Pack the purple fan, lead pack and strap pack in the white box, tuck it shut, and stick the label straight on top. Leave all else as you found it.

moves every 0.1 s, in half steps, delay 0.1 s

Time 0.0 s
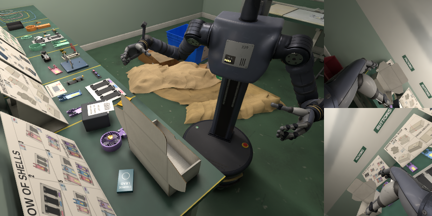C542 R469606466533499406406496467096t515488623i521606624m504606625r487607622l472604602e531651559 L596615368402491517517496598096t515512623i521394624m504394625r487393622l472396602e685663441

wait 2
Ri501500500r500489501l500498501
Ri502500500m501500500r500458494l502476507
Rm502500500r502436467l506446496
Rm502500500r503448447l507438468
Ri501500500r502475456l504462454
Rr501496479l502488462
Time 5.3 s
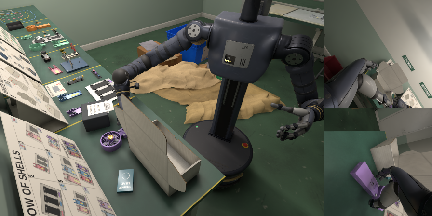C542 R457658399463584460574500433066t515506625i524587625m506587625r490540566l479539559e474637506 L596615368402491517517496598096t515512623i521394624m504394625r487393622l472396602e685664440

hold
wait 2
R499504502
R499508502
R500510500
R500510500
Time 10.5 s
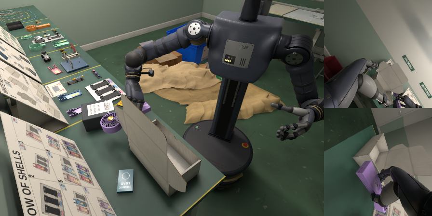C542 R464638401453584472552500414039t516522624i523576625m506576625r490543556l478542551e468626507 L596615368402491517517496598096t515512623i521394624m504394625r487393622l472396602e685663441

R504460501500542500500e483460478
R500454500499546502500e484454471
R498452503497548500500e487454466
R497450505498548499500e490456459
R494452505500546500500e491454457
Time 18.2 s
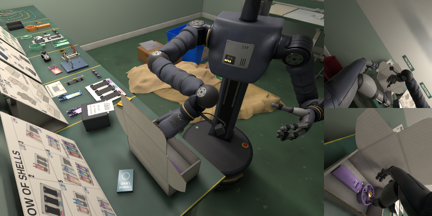C542 R499635363471593524422491438053t515513624i523581626m507581625r490540566l479539559e495599435 L596615368402491517517496598096t515512623i521394624m504394625r487393622l472396602e685664440

R485498566442494481500
R481496572442492478500e413538627
R470488577442490478500e422532645
R452472581447488477500e430518668
R434458586456484476500e445496689
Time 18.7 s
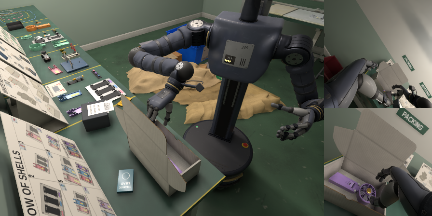C542 R495633378486596474423473442053t515513624i523581626m507581625r490540566l479539559e470609467 L596615368402491517518496598096t515512623i521394624m504394625r487393622l472396602e685664440

R426444580469480481500
R422436569482478485500
R418432560492478487500
R416430556496478488500
R423432551497480490500
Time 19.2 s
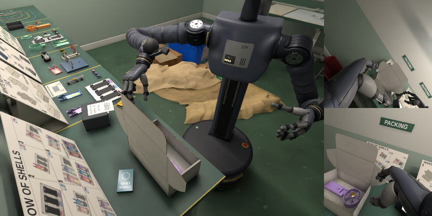C542 R473615399511586450431471434053t515513624i523581626m507581625r490540566l479539559e462602513 L596615368402491517517496598096t515512623i521394624m504394625r487393622l472396602e685663441

R434442544496484492500
R454460531497488493500
R471478516
R485490507501498498500
R496496502500498500500
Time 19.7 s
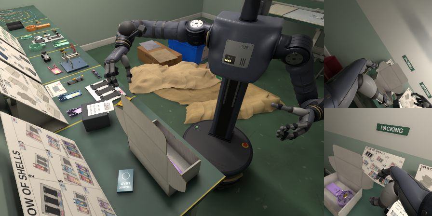C542 R461604408521584450437473427053t515513624i523581626m507581625r490540566l479539559e465596527 L596615368402491517517496598096t515512623i521394624m504394625r487393622l472396602e685663441

hold
hold
hold
B505500498
B517500494
B531500489
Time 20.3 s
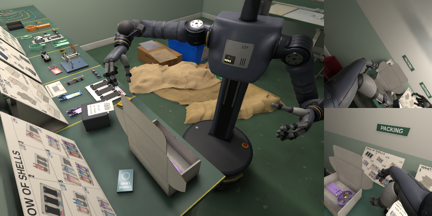C542 R460603409521584450437472427053t515513624i523581626m507581625r490540566l479539559e465595527 L596615368402491517518496598096t515512623i521394624m504394625r487393622l472396602e685663440

B542499485
R496506492501500498500 B551499481
B558499480
R499500502 B561499479
B559499478
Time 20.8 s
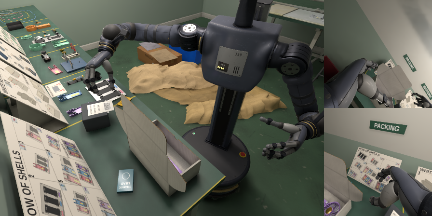C542 R443603396518584449433473431053t515513624i523581626m507581625r490540566l479539559e455595514 L576615348403491523523496597096t515512623i521394624m504394625r487393622l472396602e669663414

B555499479
B548499482
R504498502 B538499486
B525500492
B512500497
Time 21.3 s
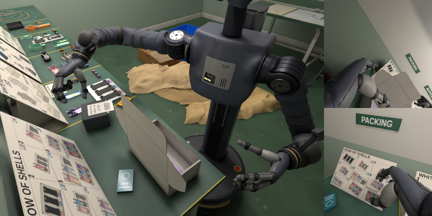C542 R421604384515584448428473436053t515513624i523581626m507581625r490540566l479539559e443595501 L550616326405491530531496595096t515512623i521394624m504394625r487393622l472396602e648663386

hold
hold
hold
hold
hold
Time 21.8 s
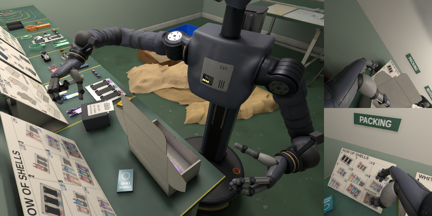C542 R419603383514584448428473436053t515513624i523581626m507581625r490540566l479539559e441595500 L548615324405491531531496595096t515512623i521394624m504394625r487393622l472396602e646663383

hold
hold
hold
hold
Rt500499500
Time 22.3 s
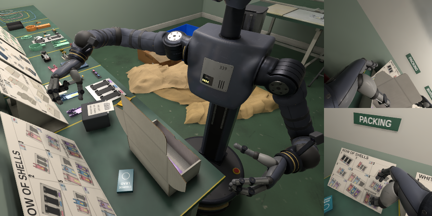C542 R419603383514584448428473437053t515513624i523581626m507581625r490540566l479539559e441595500 L548615324405491531531496595096t515512623i521394624m504394625r487393622l472396602e646663383

Rt500495501i499505501m499491496
Rt500487501i497514501m498477484
Rt500480500i494520499m499468466
Rt500480498i494518497m501473456
Ri495510497m501486470
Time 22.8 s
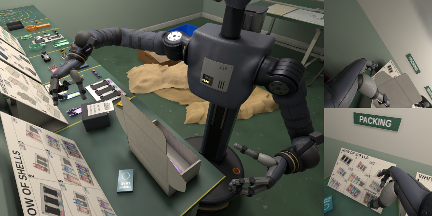C542 R419603383514584448428473437063t515497625i519599626m505552600r490540566l479539559e441595500 L548615324405491531531496595096t515512623i521394624m504394625r487393622l472396602e646663383

hold
Rm500499494
hold
R501498498499498502500t500509501i500495501
R508492493499490506500t500515501i500488501
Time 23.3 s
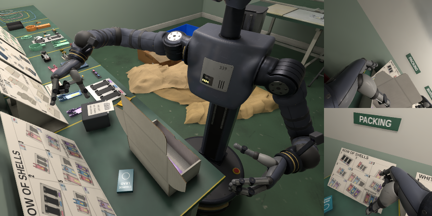C542 R419603383514584448428473437071t515488623i515604624m506543575r490540566l479539559e441595500 L548615324405491531531496595096t515512623i521394624m504394625r487393622l472396602e646663383

R517484484497478514500t500508501i500488501
R527472473497466523500t500506500
R535464466496456529500t500503500i500499499
R540460462494450533500t500507500i500499500m500500499
R542462461493448535500t500516500i500489500m500500497r500501498l500500498
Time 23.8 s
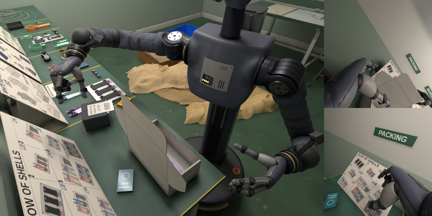C542 R426597376513585450456459420050t515502624i515590626m506543575r490540566l479539559e439596495 L548615324405491531531496595096t515512623i521394624m504394625r487393622l472396602e646663383

R542466461493446535500t499500500i499500500m501500500r500501500l500499500
R542472463493446535500t500496500m500500501
R540484462493448535500r500500501l500500501
R541500460493448535500
R542518461495446536500
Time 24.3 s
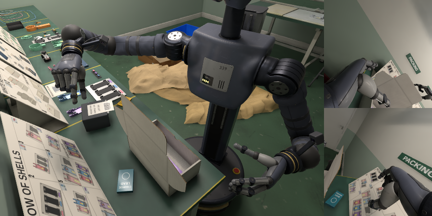C542 R436590367510586450509450414048t515504624i515590626m506543574r490541566l479539559e434599480 L548615324405491531531496595096t515512623i521394624m504394625r487393622l472396602e646663383

R542534461495446536500e495516444
R540548462492448537500e498518443
R542562463492448537500
R541578463493448535500
R540592462496448534500
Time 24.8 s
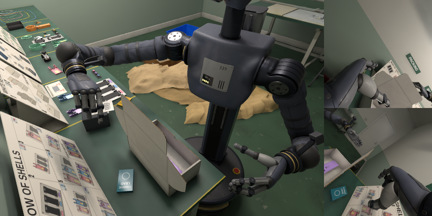C542 R449602355505586449569460440049t515503624i514590626m506543574r490541566l478539559e433605463 L548615324405491531531496595096t515512623i521394624m504394625r487393622l472396602e646664383

R540602462496448534500
R540606462493448535500
R541608465493450535500e517528446
R537602467494454533500
R530580473496462525500
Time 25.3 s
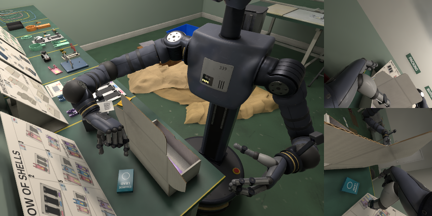C542 R460631345503585447598486483049t515503624i514590626m506543574r490541566l478539559e437615447 L548615324405491531531496595096t515512623i521394624m504394625r487393622l472396602e646663383

R522560480497472519500
R514540487498482513500
R510526494498488508500
R505512498
hold
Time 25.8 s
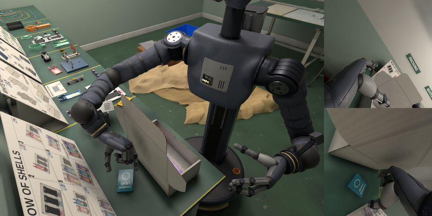C542 R464644340503584445600499504049t515503624i514590626m506543574r490541566l478539559e441619438 L548615324405491531531496595096t515512623i521394624m504394625r487393622l472396602e646663383

R500498500500500500500
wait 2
R500504500
R500528500500498500500
R500554500
R501560498502498501500
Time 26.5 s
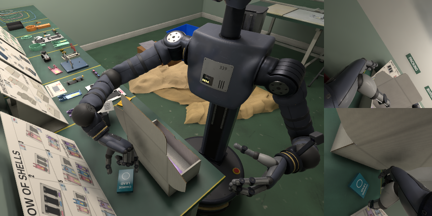C542 R464648340503584445600500505049t515503624i514590626m506543574r490541566l478539559e441621438 L548615324405491531531496595096t515512623i521394624m504394625r487393622l472396602e646663383

R501552498
R500542500e504512505
R499536502e502508505
R499528502
R500520500
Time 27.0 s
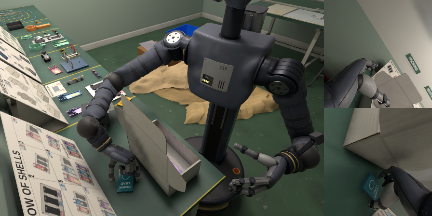C542 R465661340503584446600500506049t515503624i514590626m506543574r490541566l478539559e443625439 L548615324405491531531496595096t515512623i521394624m504394625r487393622l472396602e646663383

hold
R500502500
Rt500504500i501497500
Rt500512500i501489500
Rt500512500
Rt500511500i500489500
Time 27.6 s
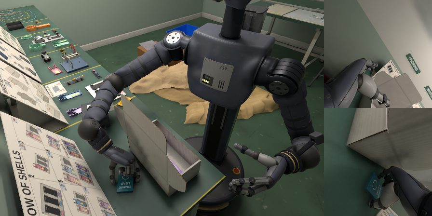C542 R464663340503584446600500506043t515507624i515587626m506543574r490541566l478539559e443627439 L548615324405491531531496595096t515512623i521394624m504394625r487393622l472396602e646663383

Rt500510500i500489500
Rt500501500i500497500
Rt501508499i501491499m500500497r500500498l501500498
Rt501515497i502485497r500500497
Rt501516497i502484497m500500497l501500497
Rt501519497i502481497m500500497r500500497
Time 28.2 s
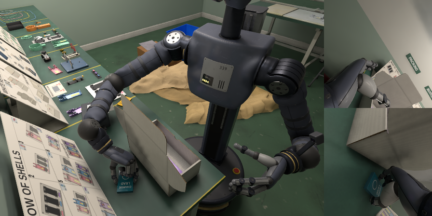C542 R464663340503584446600500506032t515514625i515579626m506543573r490541565l479539559e443627439 L548615324405491531531496595096t515512623i521394624m504394625r487393622l472396602e646663383

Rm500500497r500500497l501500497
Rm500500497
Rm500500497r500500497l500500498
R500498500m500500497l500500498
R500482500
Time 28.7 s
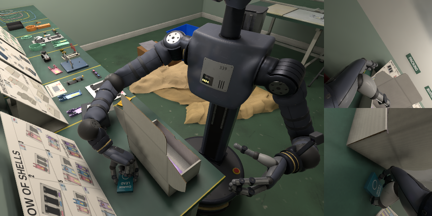C542 R464663340503584446600500506031t515514624i515578625m506544568r490540560l479539554e443627439 L548615324405491531531496595096t515512623i521394624m504394625r487393622l472396602e646663383

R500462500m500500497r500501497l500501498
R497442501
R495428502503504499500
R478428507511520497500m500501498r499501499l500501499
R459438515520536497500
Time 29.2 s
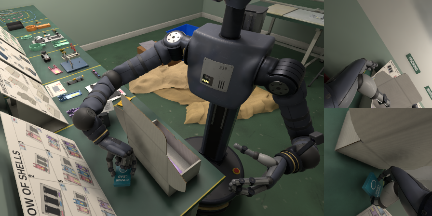C542 R464651340502584447600500505031t515514624i516578625m506544564r491541557l479540552e442622438 L548615324405491531531496595096t515512623i521394624m504394625r487393622l472396602e646663383

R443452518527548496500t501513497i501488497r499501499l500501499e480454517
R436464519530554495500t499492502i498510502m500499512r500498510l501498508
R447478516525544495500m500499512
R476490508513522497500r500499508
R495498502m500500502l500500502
